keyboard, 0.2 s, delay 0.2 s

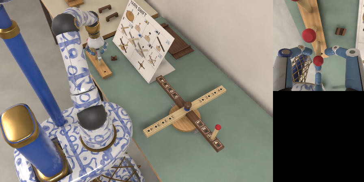R -236 1001 976, 0 100 -1, 97 0 -24, 36, tips 0 -26 133, 23 13 132, -23 13 132. Base. Camera 1103, -2 81 59, 100 2 0

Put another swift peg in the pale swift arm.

> x4 thumb 0 3 0 index -3 -1 0 middle 3 -1 0
